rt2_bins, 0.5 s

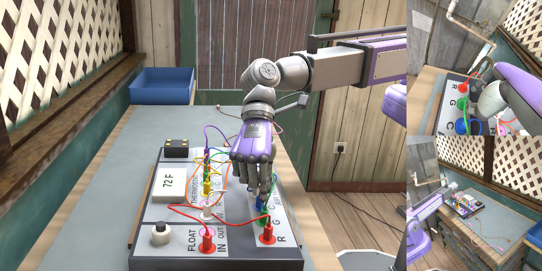R 608 376 119, -15 17 -97, 40 91 9, 7, tips 14 29 122, 15 66 123, 6 36 86, -9 31 78, -18 32 70. Base. Camera 738 908 467, -2 -92 -40, -100 2 0

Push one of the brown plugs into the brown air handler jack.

0 133 123 164 117 133 128 235 128 128 128 128 128 128 128 128 128 128 128 128 128 128 128 128 128 128
